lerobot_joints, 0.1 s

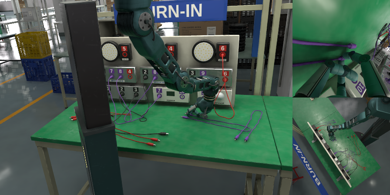R joints -19 31 50 5 -82 -105, 447 244 8, -39 59 -70, -39 59 71, 21, tips 0 30 106, 11 7 149, -11 6 149. Torso joints 740. Base. Camera -232 -895 676, 32 87 -39, 93 -37 -7
{"j1.pos": -19.1, "j2.pos": 30.6, "j3.pos": 49.7, "j4.pos": 5.1, "j5.pos": -81.8, "j6.pos": -105.3, "grip.pos": 14, "thumb_x.pos": 0.0, "thumb_y.pos": 29.9, "thumb_z.pos": 105.9, "index_x.pos": 11.4, "index_y.pos": 6.6, "index_z.pos": 149.3, "middle_x.pos": -10.9, "middle_y.pos": 6.3, "middle_z.pos": 148.8, "t1.pos": 740.1, "forward.pos": 0.0, "left.pos": 0.0, "turn_left.pos": 0.0}

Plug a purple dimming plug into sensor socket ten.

{"j1.pos": -19.1, "j2.pos": 30.7, "j3.pos": 49.4, "j4.pos": 5.0, "j5.pos": -81.6, "j6.pos": -105.3, "grip.pos": 12, "thumb_x.pos": 0.0, "thumb_y.pos": 29.8, "thumb_z.pos": 106.0, "index_x.pos": -9.4, "index_y.pos": -5.3, "index_z.pos": 133.7, "middle_x.pos": 10.1, "middle_y.pos": -5.7, "middle_z.pos": 133.1, "t1.pos": 740.0, "forward.pos": -0.1, "left.pos": 0.0, "turn_left.pos": 0.0}
